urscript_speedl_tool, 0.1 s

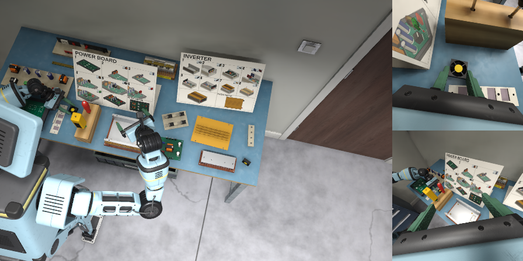R -186 1360 543, -45 57 69, 84 -1 55, 110. L -560 1723 735, 63 74 -22, -34 1 -94, 39. Base. Camera 1738, 6 94 34, 100 -6 0

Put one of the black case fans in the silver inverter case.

speedl(in_tool([0.000, 0.000, 0.000, 0.00, 0.00, 0.00]), a=5) # right
rq_move(0) # right
speedl(in_tool([0.000, 0.000, 0.000, 0.00, 0.00, 0.00]), a=5) # left
rq_move(255) # left
set_base([0.000, 0.000, 0.00])
